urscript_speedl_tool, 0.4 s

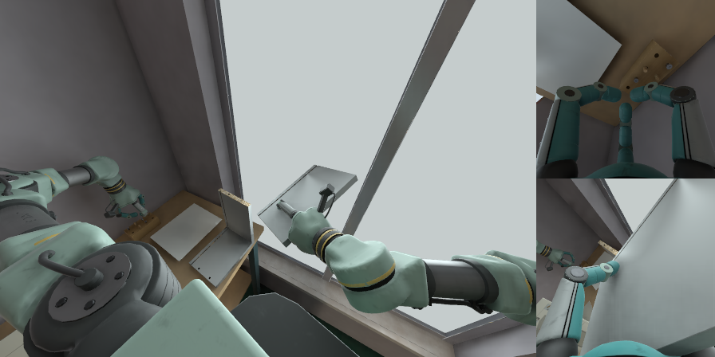R 45 357 306, -39 41 82, 61 79 -10, 7, tips 0 -18 146, 3 8 141, -5 7 143. L -530 581 487, 7 100 7, -82 10 -56, 15, tips 0 16 133, 13 -7 132, -13 -8 133. Base. Head 39 39. Camera 1507, 0 63 78, 100 0 0

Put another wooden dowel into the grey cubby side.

speedl(in_tool([0.000, 0.000, 0.000, 0.00, 0.00, 0.00]), a=5) # right
rq_move(173) # right
set_thumb([0.000, -0.001, 0.002]) # right
set_index([0.000, 0.000, 0.000]) # right
set_middle([0.000, 0.000, 0.000]) # right
speedl(in_tool([-0.017, 0.047, 0.052, -0.12, 0.02, -0.24]), a=5) # left
rq_move(228) # left
set_thumb([0.000, 0.000, 0.000]) # left
set_index([0.000, 0.000, 0.000]) # left
set_middle([0.000, 0.000, 0.000]) # left
set_base([0.000, 0.000, 0.000])
set_head([0.00, 0.00])
